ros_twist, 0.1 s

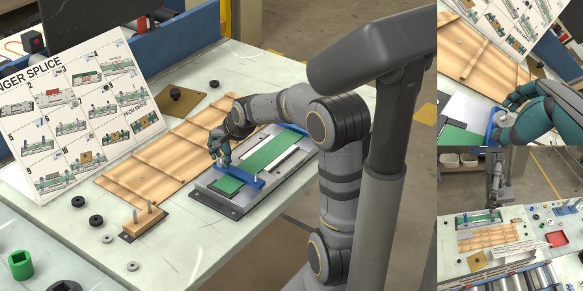R 472 -154 57, 0 0 -100, 94 -35 0, 35, tips 13 15 105, 21 60 106, 6 63 105. Base. Camera -304 761 953, 53 -62 -58, -77 -64 -2

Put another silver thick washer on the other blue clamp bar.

twist: {linear: {x: 0.027, y: 0.065, z: 0.083}, angular: {x: 0.00, y: 0.00, z: 0.17}}
gripper: {position: 0.035}
thumb: {thumb_x: 0.000, thumb_y: 0.017, thumb_z: 0.000}
index: {index_x: -0.010, index_y: -0.004, index_z: 0.000}
middle: {middle_x: 0.000, middle_y: -0.017, middle_z: 0.000}
cmd_vel: {linear: {x: 0.000, y: 0.000}, angular: {z: 0.00}}
